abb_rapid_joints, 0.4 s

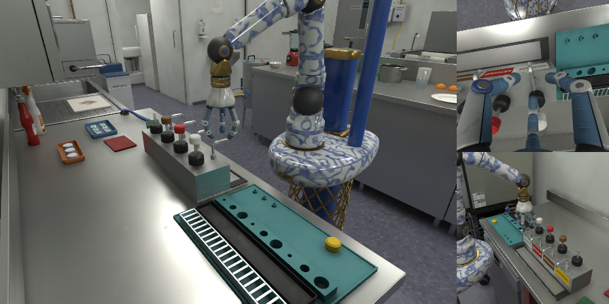R joints -29 5 -51 119 6 57 -65, 393 -110 1086, 2 1 -100, 76 65 2, 48, tips 0 -32 147, 27 16 147, -28 17 147. Torso joints 585. Base. Camera 993 511 1429, -64 -63 -43, -70 72 -1
MoveAbsJ [-29.4,5.1,-50.7,119.1,5.9,57.2,-64.8], vmax, fine, tool0;
g_MoveTo 48.1;
Set_thumb [0.0,-31.8,146.7];
Set_index [27.5,16.2,147.1];
Set_middle [-27.9,16.5,147.1];
Set_torso [585.3];
Set_base [0.0,0.0,0.0];

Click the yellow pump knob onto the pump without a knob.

MoveAbsJ [-38.5,3.6,-42.1,121.6,4.1,55.1,-48.5], vmax, fine, tool0;
g_MoveTo 47.9;
Set_thumb [0.0,-31.9,146.7];
Set_index [27.5,16.4,147.0];
Set_middle [-28.1,16.9,146.9];
Set_base [0.1,0.0,0.0];
